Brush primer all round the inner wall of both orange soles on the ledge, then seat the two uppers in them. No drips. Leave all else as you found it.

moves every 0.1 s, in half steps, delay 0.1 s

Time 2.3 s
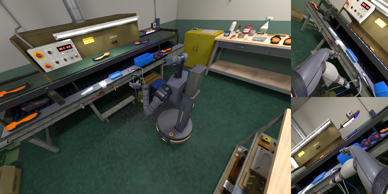C544 R549663593400503497496464593096t515488623i521606624m504606625r487607622l472604602e629733530 L443678507479518596597494523096t515512623i521394624m504394625r487393622l472396602e480735422

hold
Lt500501499i500498499
Lt500508497i500491496m500495498r500498499
Lt499515492i500484491m500490494r500492495l499495497
Lt501520487i500478485m500481487r500485490l499489492
Lt502518486m500481486r500483488l498482484
Lt500510490i500489489l499486487
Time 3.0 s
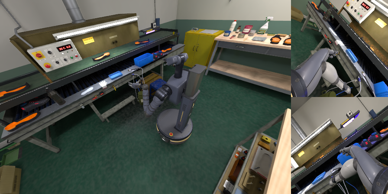C544 R549663593400503497496464593096t515488623i521606624m504606625r487607622l472604602e629733530 L443678507479518596597494523096t515528614i521378615m504380617r487383615l471388597e480735422

Lt499506494m500493494r500492494
Lr500494495l499496495
Li500502501m500501501r500498498l500499499
L485498491497500499500t500493507i500511509m500510509r500511508l502509509
L459498481493498497500t500488510i500513510m500512510l502511511
